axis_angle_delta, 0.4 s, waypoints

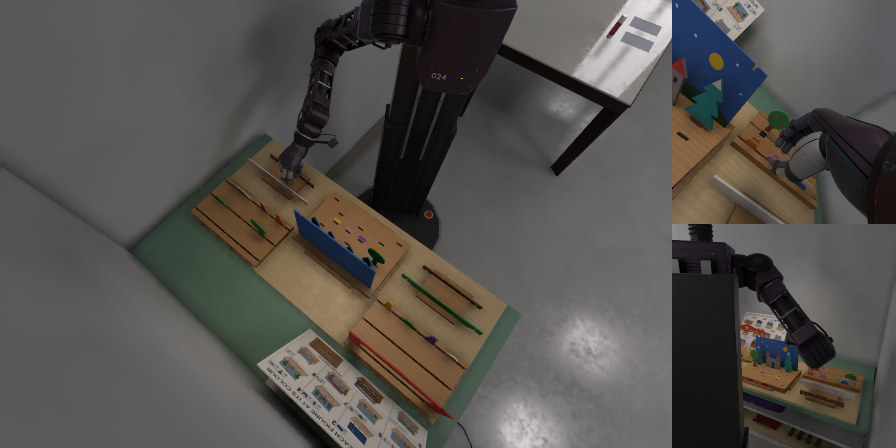R 271 -399 1026, 17 -12 -98, 84 -50 20, 17, tips 13 25 104, 20 54 105, 5 54 105, -8 34 55, -18 33 50. Base. Camera 839 -187 1953, -42 -6 -90, -14 99 0

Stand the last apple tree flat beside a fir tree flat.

position: 0.2 0.2 0.0; rotation: -0.69 0.72 0.00 0.1; gripper: 1.7; thumb: 0.0 0.0 0.0; index: 0.0 0.0 0.0; middle: 0.0 0.0 0.0; ring: 0.0 0.0 0.0; little: 0.0 0.0 0.0
base: -0.7 -1.2 0.0
